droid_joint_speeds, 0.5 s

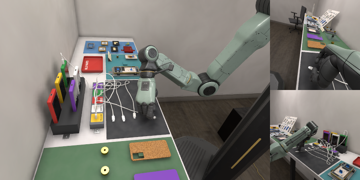R joints -40 14 107 43 -114 -44, 308 370 25, -25 -12 -96, -34 94 -3, 7, tips 22 37 128, 24 76 130, 8 53 90, -13 49 79. Torso joints 623. Base. Camera 107 832 532, 44 -66 -61, -79 -61 9

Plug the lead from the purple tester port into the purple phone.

[0.00, -0.01, -0.04, -0.01, 0.03, -0.06, 0.93, 0.000, 0.000, 0.000, 0.000, 0.000, 0.000, 0.000, 0.000, 0.000, 0.000, 0.000, 0.000, 0.000, 0.000, 0.000, 0.000]
